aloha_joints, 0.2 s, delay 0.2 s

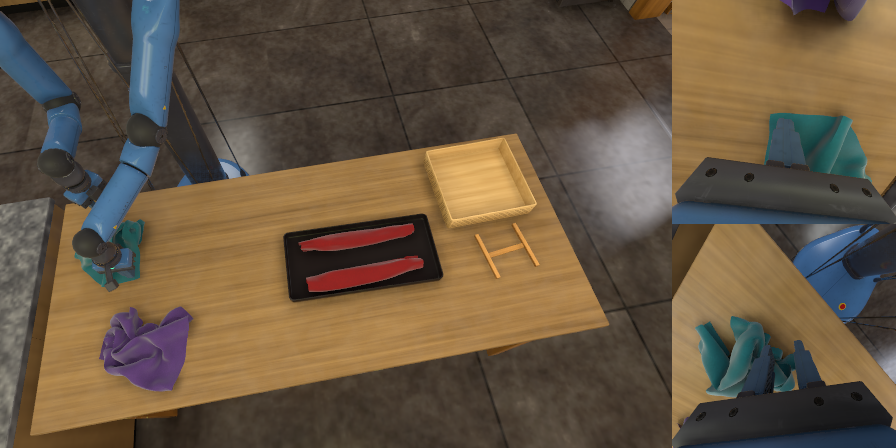R joints -14 -14 125 0 -111 -40, 332 -154 97, 0 0 -100, -81 59 0, 29. L joints -34 36 45 3 -80 -148, 538 -105 24, 0 -5 -100, -2 -100 5, 0. Torso joints 757. Base. Camera 1034 459 1121, -44 6 -90, 19 98 -2
[-0.592, 0.633, 0.788, 0.048, -1.393, -2.581, 0.00, -0.239, -0.240, 2.180, 0.000, -1.938, -0.705, 0.31, 0.757, 0.000, 0.000, 0.000]

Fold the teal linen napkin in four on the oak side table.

[-0.592, 0.633, 0.788, 0.048, -1.393, -2.581, 0.36, -0.239, -0.240, 2.180, 0.000, -1.938, -0.706, 0.31, 0.757, 0.000, 0.000, 0.000]
